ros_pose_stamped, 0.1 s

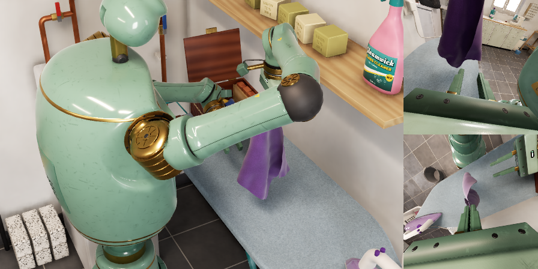R 397 -116 1196, -4 0 -100, 21 98 -1, 2. L 351 7 1027, -4 -93 -36, -100 4 1, 31. Base. Camera -268 -1173 2016, 33 75 -58, 91 -41 -1
right_pose: {position: {x: 0.3967, y: -0.1155, z: 1.1962}, orientation: {x: -0.103, y: -0.994, z: 0.002, w: 0.020}}
right_gripper: {position: 0.0021}
left_pose: {position: {x: 0.3506, y: 0.0069, z: 1.0273}, orientation: {x: 0.572, y: -0.592, z: 0.392, w: 0.411}}
left_gripper: {position: 0.0310}
base: {forward: 0.0000, left: 0.0000, turn_left: 0.000}

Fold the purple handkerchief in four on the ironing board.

right_pose: {position: {x: 0.3971, y: -0.1155, z: 1.1968}, orientation: {x: -0.033, y: -0.999, z: 0.001, w: 0.014}}
right_gripper: {position: 0.0043}
left_pose: {position: {x: 0.3518, y: 0.0057, z: 1.0278}, orientation: {x: 0.562, y: -0.597, z: 0.391, w: 0.418}}
